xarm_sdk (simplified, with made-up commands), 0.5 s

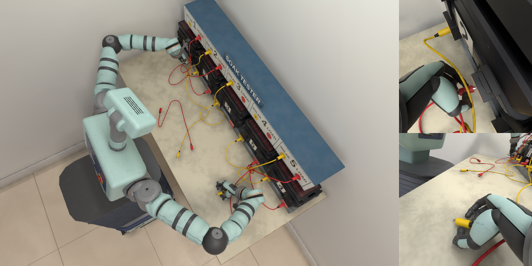R 413 -333 -1, -57 4 -82, 7 100 0, 13, tips 14 21 91, 14 57 91, 6 37 62. L 619 370 50, 45 -48 -75, 9 -81 58, 0, tips 9 -30 91, 15 -47 93, 6 -38 52. Base. Camera 207 -456 1265, 20 32 -93, 87 -49 2
right.set_servo_cartesian([412.7, -332.9, -0.9, 180.0, -34.6, 176.1])
right.set_gripper_position(138)
right.move_thumb(14.1, 21.3, 90.8)
right.move_index(14.3, 56.9, 91.1)
right.move_middle(5.6, 37.0, 61.9)
left.set_servo_cartesian([619.1, 369.7, 50.0, 142.6, -18.6, 20.3])
left.set_gripper_position(2)
left.move_thumb(8.7, -29.7, 90.6)
left.move_index(15.5, -46.6, 93.0)
left.move_middle(5.6, -38.4, 52.5)
base.move(0.0, 0.0, 0.0)

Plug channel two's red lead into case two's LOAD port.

right.set_servo_cartesian([412.6, -333.5, -2.6, 179.7, -34.7, 176.4])
right.set_gripper_position(137)
right.move_thumb(12.3, 21.9, 91.4)
right.move_index(14.2, 56.9, 91.0)
right.move_middle(5.6, 37.0, 62.0)
left.set_servo_cartesian([622.5, 366.2, 53.3, 142.7, -18.8, 20.0])
left.set_gripper_position(6)
left.move_thumb(18.0, -54.5, 72.7)
left.move_index(21.1, -22.5, 72.4)
left.move_middle(5.6, -38.4, 52.6)
